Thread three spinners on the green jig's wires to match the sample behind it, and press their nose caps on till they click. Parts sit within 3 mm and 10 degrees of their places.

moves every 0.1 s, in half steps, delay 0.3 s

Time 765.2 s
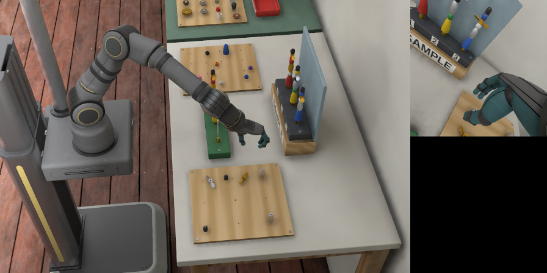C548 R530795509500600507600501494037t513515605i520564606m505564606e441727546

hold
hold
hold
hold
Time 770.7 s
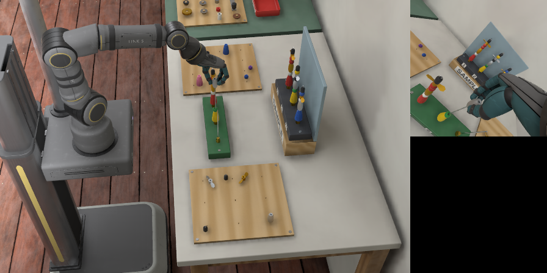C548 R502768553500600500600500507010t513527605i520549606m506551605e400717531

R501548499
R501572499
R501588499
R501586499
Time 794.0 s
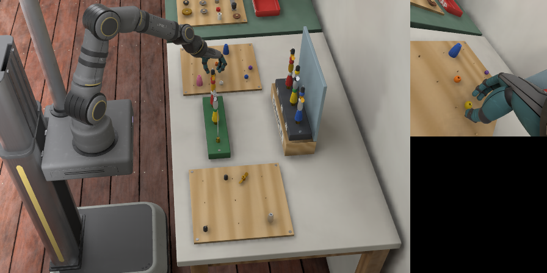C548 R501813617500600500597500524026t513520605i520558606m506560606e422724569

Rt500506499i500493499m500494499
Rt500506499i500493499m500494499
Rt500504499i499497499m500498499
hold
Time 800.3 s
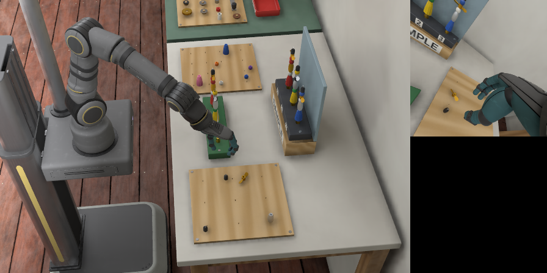C548 R506785495499600500596501471033t512516605i520562605m505563605e418717542

R460568386e566538444
R459572390e559542437
R461572397499500499500e549544433
R466562417499504499500
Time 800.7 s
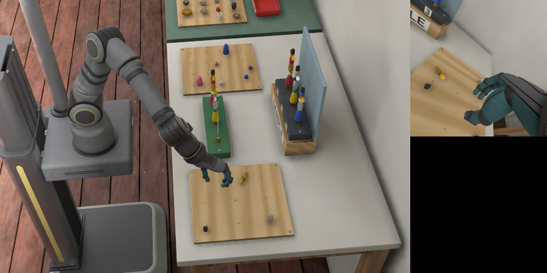C548 R500795475499600501596501473033t512516605i520562605m505563605e431722538

R477546441
R487526468
hold
hold
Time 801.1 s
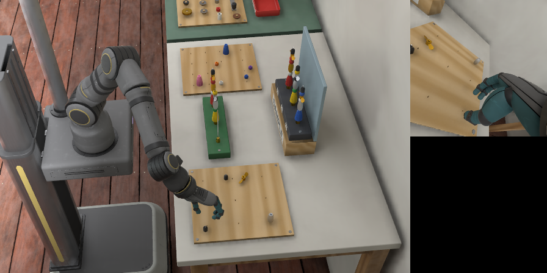C548 R494807457500600501597501474033t512516605i520562605m505563605e440729527

hold
R503512503t500503500i500498500m500498500
R507526504t500506500i500496500m500496500
R507536504
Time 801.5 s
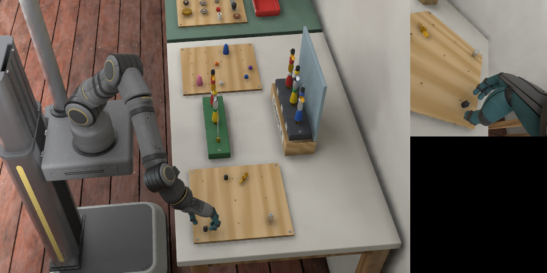C548 R492810453500600500596500473033t512516605i520562605m505563605e441731524

R503536503t500505500i500496500m500496500
R501524501t500505500i500496500m500496500
Rt500504500i500496500m500496500
Rt500504500i500496500m500496500
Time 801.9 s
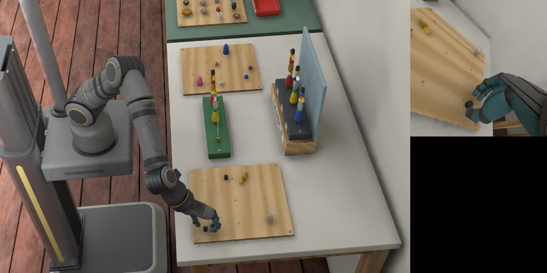C548 R493814453500600500596500473025t513521605i520558605m505559605e442732523

Rt500505500i500496500m500496500
Rt500505500i500496500m500496500
Rt500505500i500496500m500496500
Rt500505500i500496500m500496500
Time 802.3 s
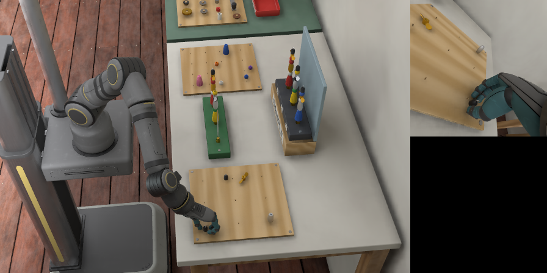C548 R493816454500600500596500473015t513526605i520554605m505554605e443733523

Rt500505500i499495500m500496500
Rt500500499i499500500m500496500
Rt500504498i499498499m500500499
hold
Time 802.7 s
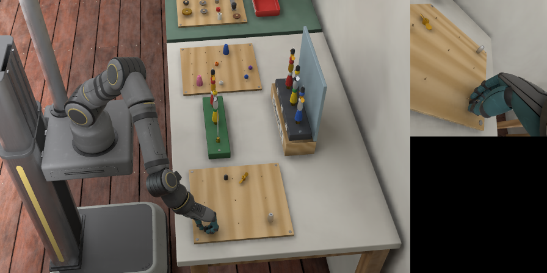C548 R493816454500600500596500473007t513531605i521550606m505550605e443733523

hold
R500482503
R500462508
R503436534500496500500
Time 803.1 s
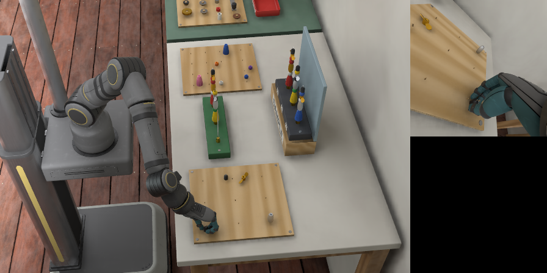C548 R493816454500600500596500473006t512531604i520550605m505550605e443733523

R506420562500492500500
R511414592500488500500
R511416606500488500500
R511422614500488500500
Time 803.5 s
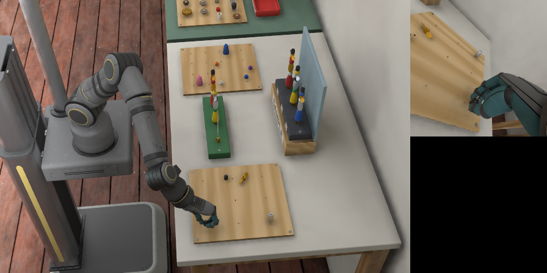C548 R493810456500600500596500474006t512531604i520550605m505550605e441731525

R511428617500488500500
R511430620501486501500
R513434621501486501500
R513436621501486501500
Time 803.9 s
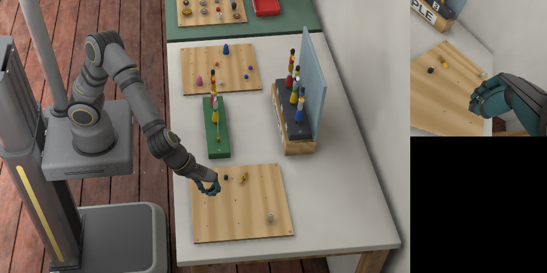C548 R495796474500600499598500480006t512531604i520550605m505550605e429721535

R514440623500488500500
R513442624500488500500
R513446627500488500500
R514450629501488501500
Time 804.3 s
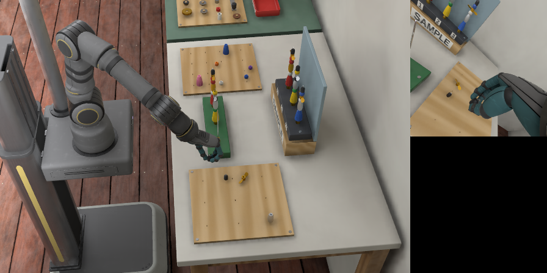C548 R497785495500600500599500488006t512531604i520550605m505550605e411716538

R514458631501488501500
R514464634501488501500
R514472634500488500500
R514480634501486499500
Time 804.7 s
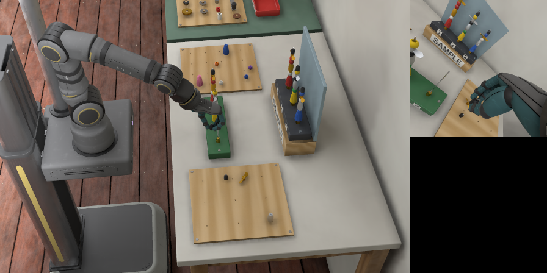C548 R499775516500600499600500495006t512531604i520550605m505550605e399716536

R514490631501488499500
R511498609503490500500
R509502579501492501500
R506502545
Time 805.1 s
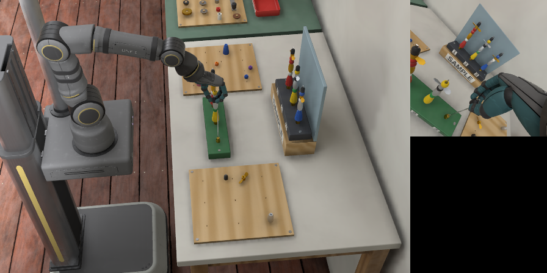C548 R501771536500600499600500501006t512531604i520550605m505550605e397716537

hold
hold
hold
hold
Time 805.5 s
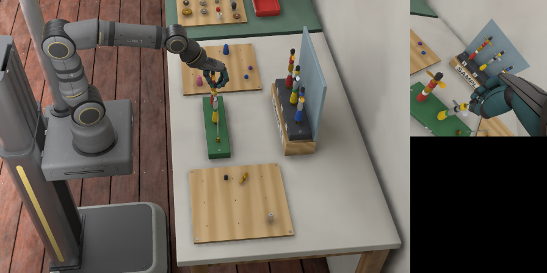C548 R502771552500600500600500507006t512531604i520550605m505550605e399716539

R499506499
R497512497
R497518497
R497518497
R500514497
